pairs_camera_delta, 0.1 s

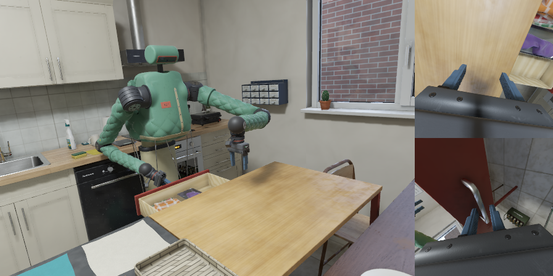R -222 310 1644, 84 51 -21, -29 73 63, 27. L 160 138 1323, 8 97 23, -62 -13 77, 76. Base. Camera 707, -8 -97 -23

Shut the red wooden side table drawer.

R: position x=+5 y=+3 z=-1 | L: position x=+0 y=+0 z=+0 | base forward=+0 left=+0 turn_left=+0.0
